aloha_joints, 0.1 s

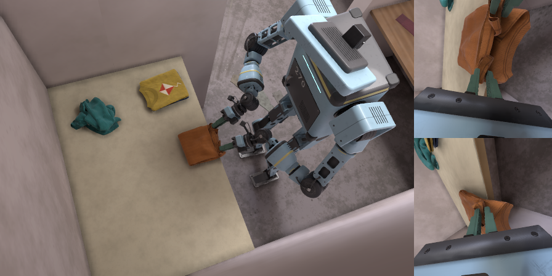R joints 27 25 -67 107 -24 -63 -15, 421 -64 36, 81 14 -57, -57 0 -82, 10. L joints 29 25 -69 106 -24 -65 -13, 422 59 36, 82 -13 -56, -57 0 -82, 16. Torso joints 511. Base. Camera 842 534 1670, -21 -31 -93, -94 31 11
[0.510, 0.437, -1.210, 1.849, -0.422, -1.132, -0.225, 0.15, 0.470, 0.444, -1.162, 1.861, -0.418, -1.102, -0.259, 0.09, 0.511, 0.000, 0.000, 0.000]

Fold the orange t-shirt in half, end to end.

[0.496, 0.440, -1.214, 1.852, -0.459, -1.125, -0.208, 0.18, 0.460, 0.445, -1.165, 1.862, -0.451, -1.095, -0.245, 0.16, 0.511, 0.000, 0.000, 0.000]
